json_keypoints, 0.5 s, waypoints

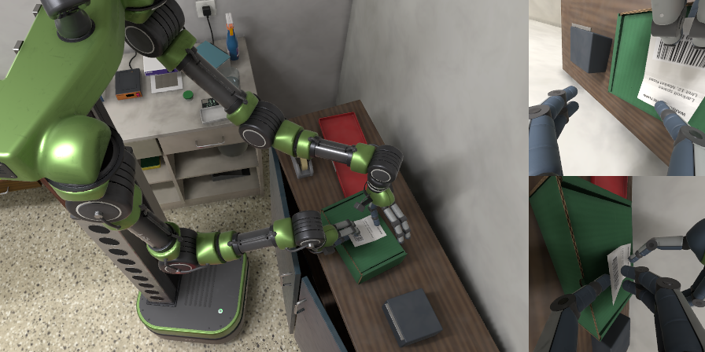R 613 -79 1087, 71 43 -55, 47 29 83, 13, tips 0 -16 145, 12 14 146, -12 14 146. L 721 -64 1112, 37 -54 -76, -45 61 -65, 107, tips 0 63 146, 12 -62 147, -12 -61 147. Base. Camera 452 -615 2307, -7 50 -86, 100 9 -3
{"right": {"points": [527.7, -129.7, 1153.7, 605.6, -83.3, 1073.5, 621.2, -73.8, 1100.8], "thumb": [0.0, -15.9, 145.3], "index": [11.5, 13.9, 146.3], "middle": [-11.5, 14.3, 146.2]}, "left": {"points": [676.9, 0.1, 1203.3, 692.9, -25.3, 1070.8, 749.7, -103.4, 1153.8], "thumb": [0.0, 62.8, 145.8], "index": [11.5, -61.8, 146.8], "middle": [-11.5, -61.4, 146.6]}, "base": [0.0, 0.0, 0.000]}

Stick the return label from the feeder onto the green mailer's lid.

{"right": {"points": [528.0, -130.8, 1153.6, 605.9, -84.3, 1073.4, 621.5, -74.9, 1100.8], "thumb": [0.0, -15.7, 145.1], "index": [11.5, 14.1, 146.3], "middle": [-11.5, 13.7, 146.1]}, "left": {"points": [675.2, 2.1, 1195.5, 689.5, -20.9, 1059.6, 750.6, -105.1, 1150.8], "thumb": [0.0, 73.7, 142.6], "index": [11.5, -62.0, 146.1], "middle": [-11.5, -61.8, 146.5]}, "base": [0.6, -0.3, -0.001]}
